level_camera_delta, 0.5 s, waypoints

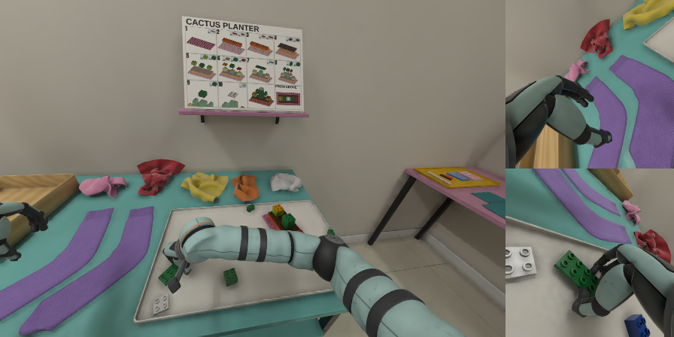R -180 493 268, 0 100 0, -86 0 52, 16, tips 14 19 91, 14 58 91, 6 37 55. L -425 316 214, 0 100 0, 33 0 -95, 53, tips 13 -6 104, 18 -72 106, 3 -72 105. Base. Head -15 18. Camera 502, 3 51 86, 100 -6 0

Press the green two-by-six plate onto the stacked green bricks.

R547469520500484500485t501514495i502487494m500501498 L500500499500500500501t500499500i500499500m500500500 B500500500 E500500
